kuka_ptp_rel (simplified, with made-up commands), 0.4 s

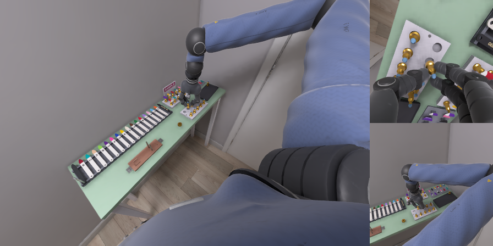R joints 117 54 -119 128 -73 -3 111, 653 -306 60, 21 -2 -98, 63 77 12, 3, tips 0 -14 177, 15 14 179, -15 9 177. Torso joints 600. Base. Camera 125 -39 571, 58 -27 -77, -42 -91 0

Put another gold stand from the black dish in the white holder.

PTP_REL {A1 -1.15, A2 3.05, A3 0.42, A4 0.33, A5 2.80, A6 -0.94, A7 -2.04}
GRIP(0.0)
